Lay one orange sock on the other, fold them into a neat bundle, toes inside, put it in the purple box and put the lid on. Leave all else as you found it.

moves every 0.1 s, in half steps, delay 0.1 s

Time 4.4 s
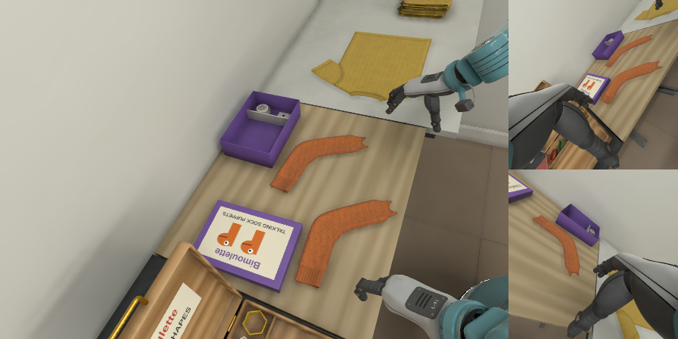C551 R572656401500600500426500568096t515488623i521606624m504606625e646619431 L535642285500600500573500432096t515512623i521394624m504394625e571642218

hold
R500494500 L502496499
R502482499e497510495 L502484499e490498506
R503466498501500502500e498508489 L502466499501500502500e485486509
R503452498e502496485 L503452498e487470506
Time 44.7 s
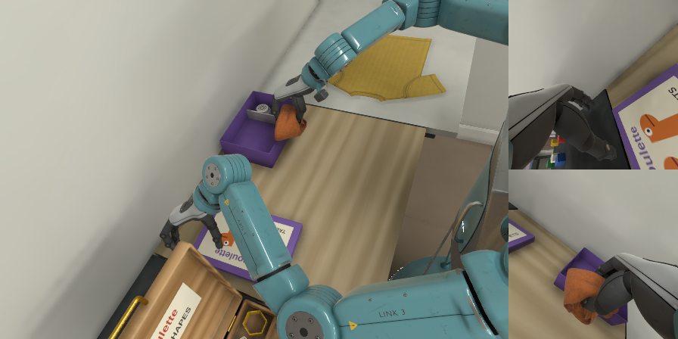C551 R497659412494599488410500543020t515529624i521562625m505565625e584610449 L442664331497595468600500491084t515503625i521404626m504404625e502638283

hold
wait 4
R485500507
R467502515e484494489
R442506528e472496477
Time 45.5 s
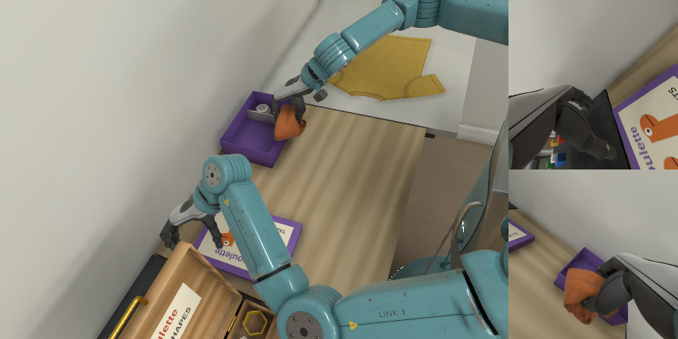C551 R495659413494599487410500543020t515529624i521562625m505565625e582610448 L442664331497595468600500491084t515503625i521404626m504404625e502638283

R424508537e460502466
R416512539e454506455
R420518537e451510450
R441534529e462518457
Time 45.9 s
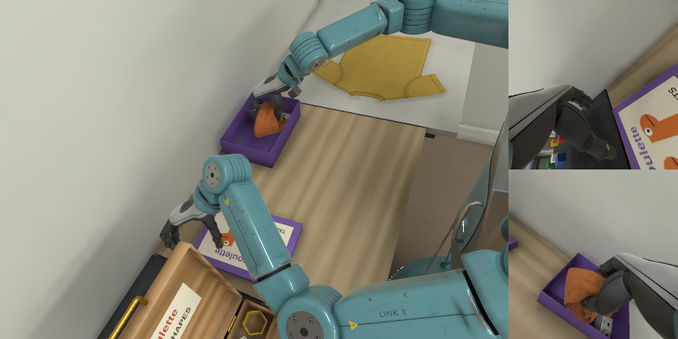C551 R480661420495599487410501543020t515529624i521562625m505565625e573611439 L442664331497595468600500491084t515503625i521404626m504404625e502638283

R464554517e476528468
R484566508e489534478
R495570503e496536486
R500566500e500532488
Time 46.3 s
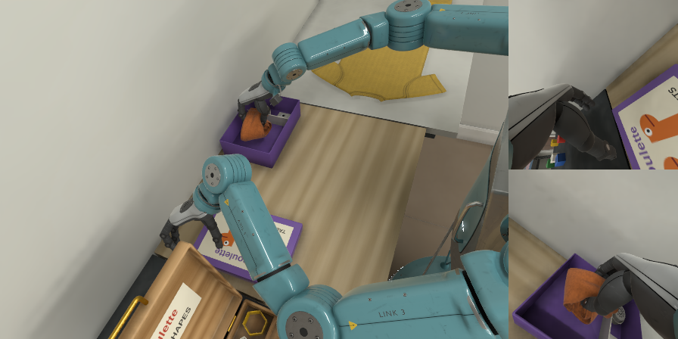C551 R473670423494599487410500543020t515529624i521562625m505565625e569615434 L442664331497595468600500491084t515503625i521404626m504404625e502638283

R500554500
R500536500
R502524499500498500500
R500512500
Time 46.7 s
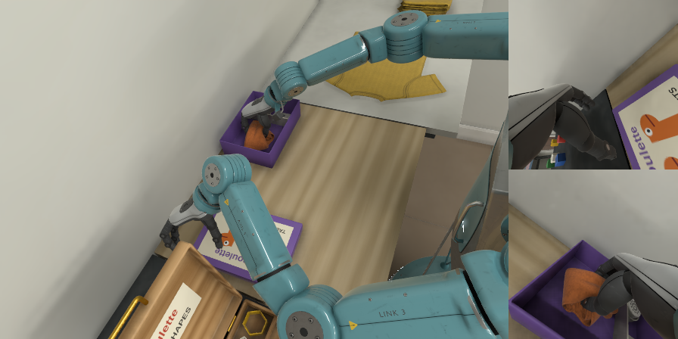C551 R473682424494599487410500543020t515529624i521562625m505565625e569621432 L442664331497595468600500491084t515503625i521404626m504404625e502638283

R500504500
hold
hold
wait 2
Rt500498501i500502501m500502501
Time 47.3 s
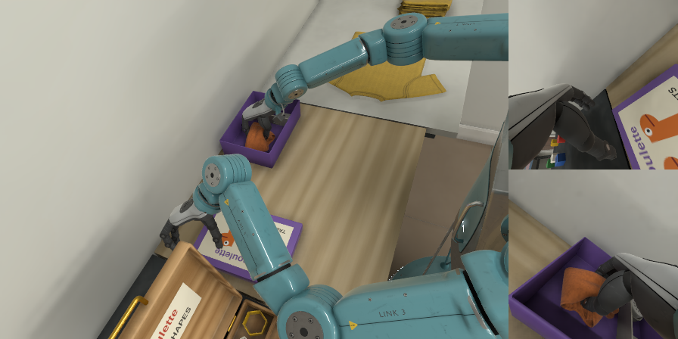C551 R473683423494599487409500542020t515529624i521562625m505565625e569622431 L442664331497595468600500491084t515503625i521404626m504404625e502638283

Rt500488502i500512502m499512502
Rt500476501i500526501m500520501
Rt500472499i500530499m500524500
Rt500479499m500520499
Rt500489499m500513499
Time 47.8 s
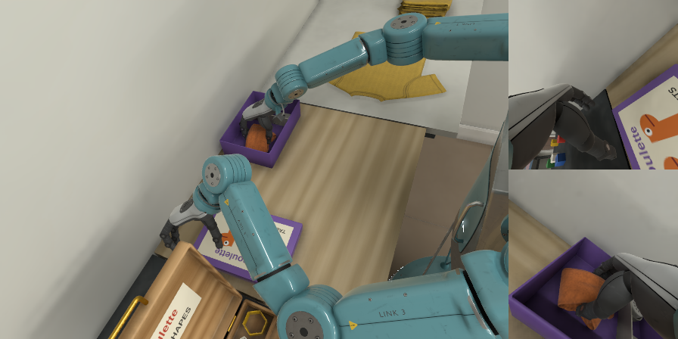C551 R473683423494599487409500542069t515504625i522590626m504587626e569622431 L442664331497595468600500491084t515503625i521404626m504404625e502638283

hold
hold
R500498500
hold
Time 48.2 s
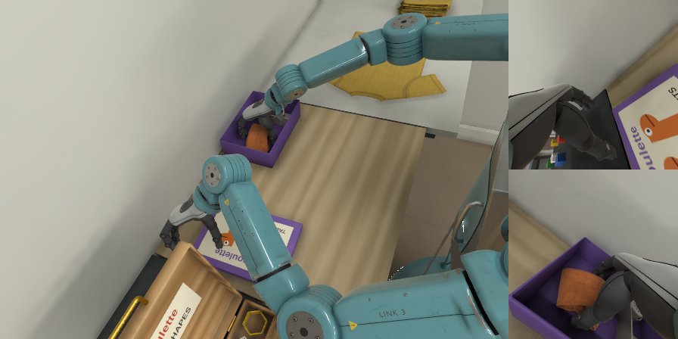C551 R473683423494599487409500542083t515497624i522596625m504596626e569622431 L442664331497595468600500491084t515503625i521404626m504404625e502638283

R500498500
R500498500
R500496500
R500494500
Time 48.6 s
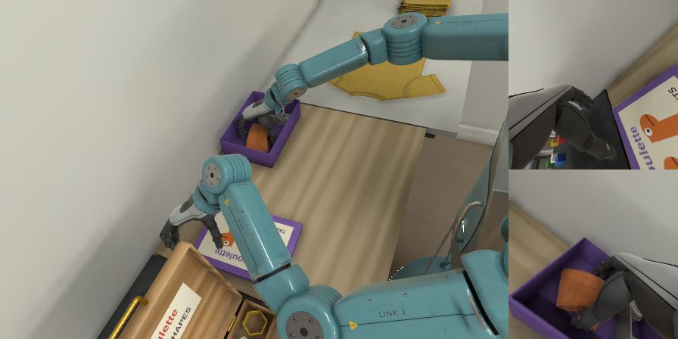C551 R473683423494599487409500542083t515497624i522596625m504596625e569622432 L442664331497595468600500491084t515503625i521404626m504404625e502638283

R500484500 L497502495
R500464500 L486506485
R499444498 L474512473
R501428497 L461518458
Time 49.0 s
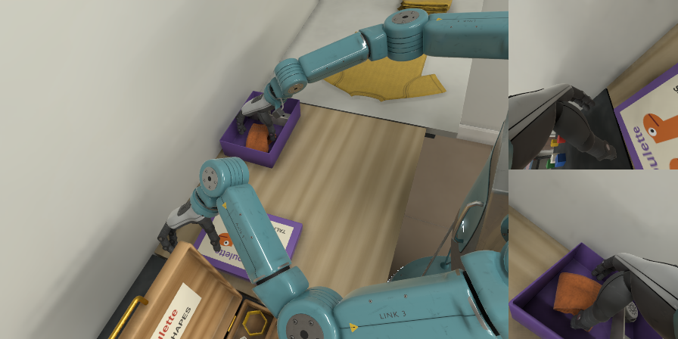C551 R473676423494599487409500542083t515497624i522596625m504596625e569619433 L439665328497595468600500491084t515503625i521404626m504404625e502638281

R504426488502498499500 L459528455498498501500
R514444466502494499500e504466514 L468540466
R524470439503490498500 L481546481
R532492417503488498500 L492540491
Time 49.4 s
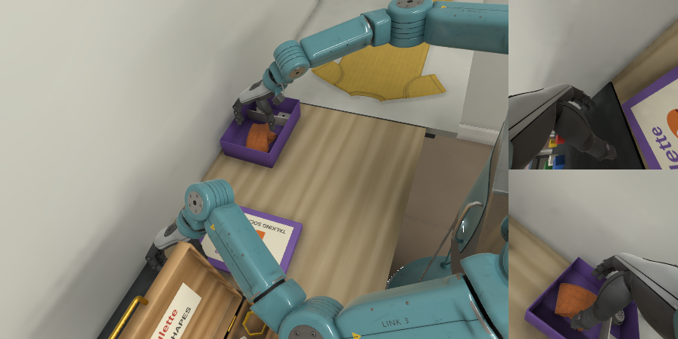C551 R476664416495599489408500539083t515497624i522596625m504596625e570612436 L432673321497594467600500492084t515503625i521404626m504404625e503639278

R537502403506486499500 L499528498
R539508399506484499500
R539508399505484497500e488498484
R539510399505484497500e481496476 L500500500
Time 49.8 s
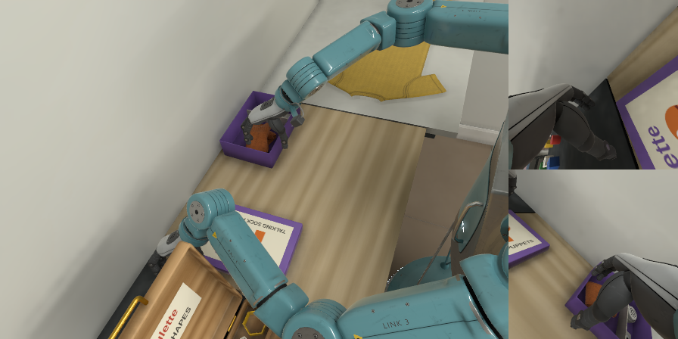C551 R484665396497600493404499528083t515497624i522596625m504596625e569612435 L432677321497594467600500492084t515503625i521404626m504404625e503640278

R539508399506484499500
R539508399506484499500
R539508399505484497500
R537510400505484497500
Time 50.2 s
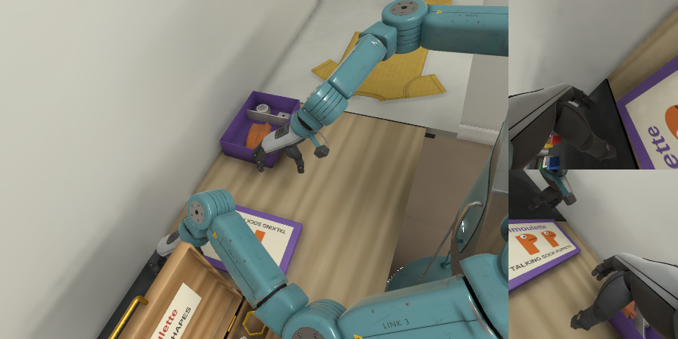C551 R491666377498600497402499518083t515497624i522596625m504596625e566612430 L432677321497594467600500492084t515503625i521404626m504404625e504641278

R535516411503486498500e476504456
R525530433503490498500e483510464
R516540460502494499500e491520473
R507542481e496522486
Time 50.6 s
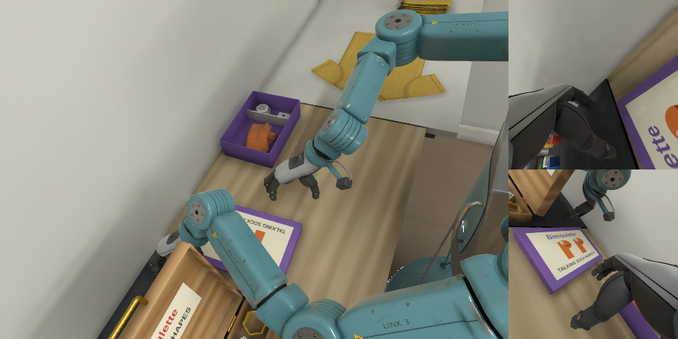C551 R497671360500600500400500509083t515497624i522596625m504596625e561614421 L432677321497594467600500492084t515503625i521404626m504404625e503640278

R501532495
R498516501
hold
R501500502
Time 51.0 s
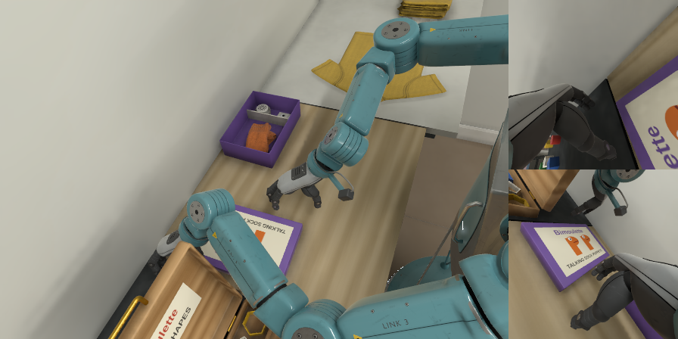C551 R498677359500600500400500509083t515497624i522596625m504596625e561618419 L432677321497594467600500492084t515503625i521404626m504404625e503641278

hold
R500506500 L500506500e500496496
R500520500 L500520500
R500534500 L501534502
R499540498 L503542505502500499500
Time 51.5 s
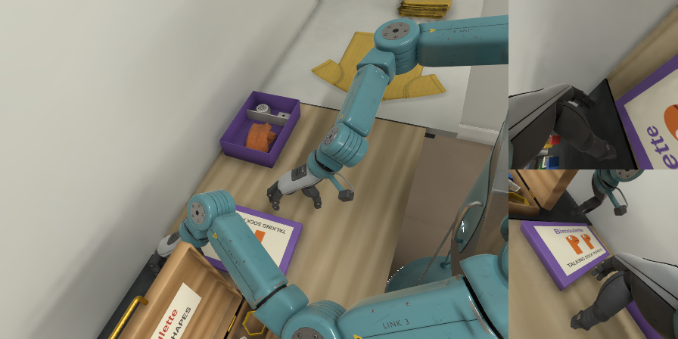C551 R498679359500600500400500509083t515497624i522596625m504596625e561620419 L432679321497594467600500492084t515503625i521404626m504404625e504641278

R506536494500498500500 L507538515504500500500
R525520492501494502500 L511520533509500499500
R547506488501488502500 L516506549513500499500
R563500488500486500500e513498525 L520498563521500499500
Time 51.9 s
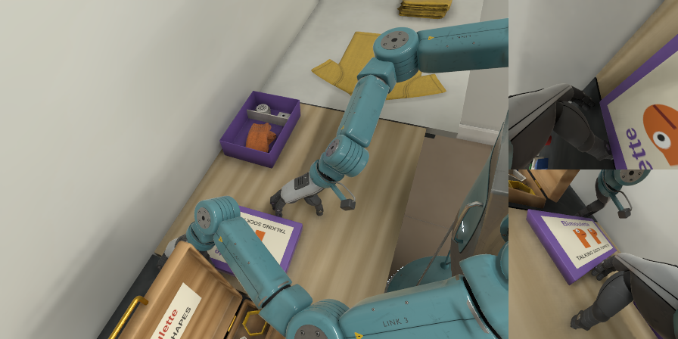C551 R500685358500600500400500507083t515497624i521596625m504596625e562623419 L434686324498595470600500492084t515503625i521404626m504404625e505643280

R568500484499484498500i500501500e512496523 L524498570525500499500
R561500481500482500500e509498518 L527498570525500499500
R555502478502482499500e505502511 L528500569524500497500
R546502476501484497500e502502503 L531500570522500498500
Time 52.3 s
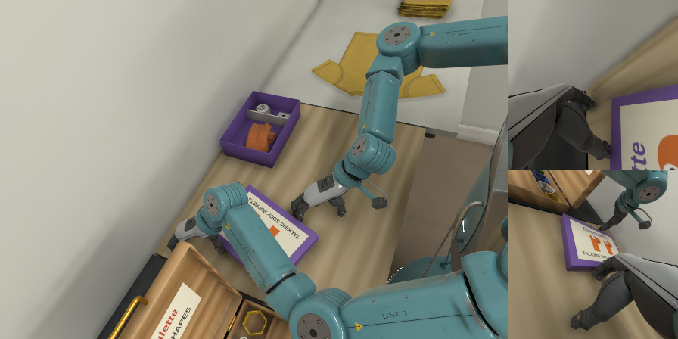C551 R513685355499600500400499495084t515497624i521596625m504596625e564623424 L438685339499599486600500492084t515502625i521404626m504404625e506646284

R536500474499482498500e499500498 L534500568518500499500
R525500468500482500500 L537500569512500500500
R514500468500482500500 L536502567506500499500
R503500470500484500500 L530500557t501503499
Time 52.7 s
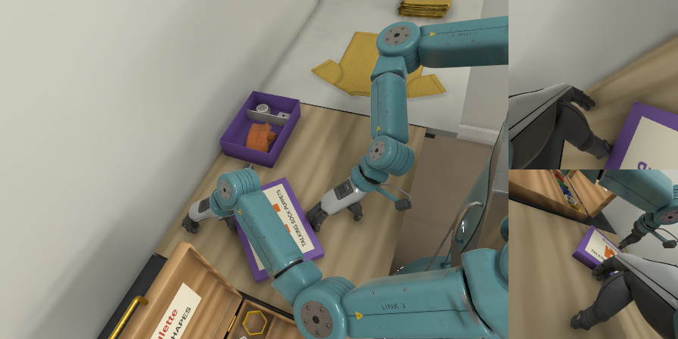C551 R522685348500600500402500481083t515497624i521596625m504595626e564623423 L447685356500600500600500492081t515500625i521404626m504404625e509649293

R498496478500488500500m500503499 L522496540
R500486488 L510486520t500504499
R502474496m499503499 L499476503t500504499
R503464505499502498500m499501500 L496462493t500502500
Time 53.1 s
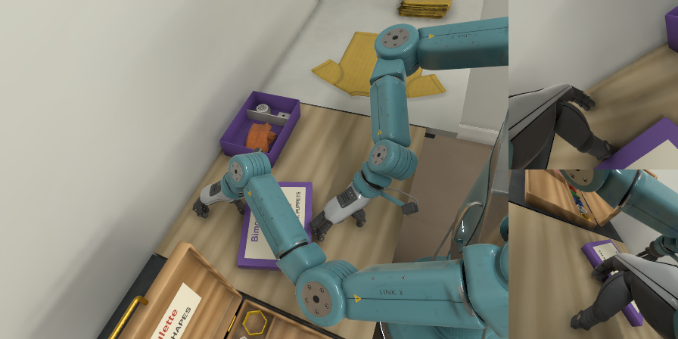C551 R522683344499600500403500474084t515497624i521596625m504597625e563622422 L450684363500600500600500492084t516503624i521404626m504404625e509648297

R494462518497506499500m500499500 L504460479503500501500t499500500e490490476
R473472537497512499500 L522472459e497506448
R454486556495516499500 L540488438504498500500e507522428
R445496567493520500500 L551496427506498499500t500499500
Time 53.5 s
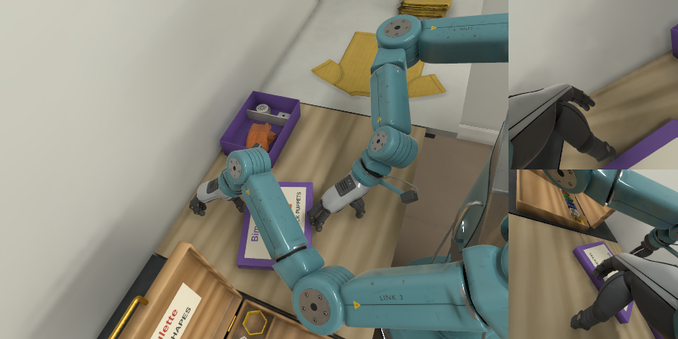C551 R519677350500600498402500480084t515497624i521596625m504597625e565618427 L453677357500600502600501492085t515504624i521404626m504404625e509649288

R440498571493522500500e519492531 L555500422508498498500
R439500572495522499500e516492526 L559502420508498498500
R436500572493520500500e514496522 L558500418506498499500
R438502571493520500500e512500516 L559500420505498497500
